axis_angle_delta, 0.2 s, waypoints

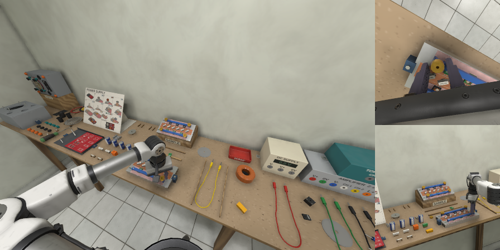R 620 13 58, 0 0 -100, -8 100 0, 32. Base. Camera 255 -22 633, 78 -21 -59, -25 -97 0

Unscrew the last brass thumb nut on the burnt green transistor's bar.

position: 0.0 -0.1 0.0; rotation: 0.00 0.00 -1.00 27.4
base: 0.0 0.0 0.0
